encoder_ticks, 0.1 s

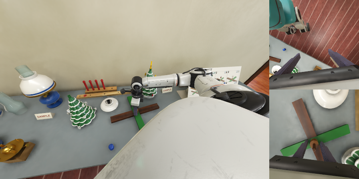R joints 39 66 -59 110 -113 81 7, 385 -341 39, 0 0 -100, 55 -83 0, 55. L joints 3 131 16 128 134 -79 38, 300 299 361, 0 0 -100, 0 100 0, 128. Torso joints 392. Base. Head -46 43. Camera 128 -59 607, 51 -52 -68, -72 -70 0
2496,2801,1373,3299,757,2965,2127,55,2084,3538,2230,3503,3568,1153,2483,128,392,0,0,2048,1527,2538

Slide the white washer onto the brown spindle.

2498,2808,1378,3309,764,2971,2137,55,2084,3538,2230,3504,3568,1153,2483,128,393,0,0,2048,1527,2538
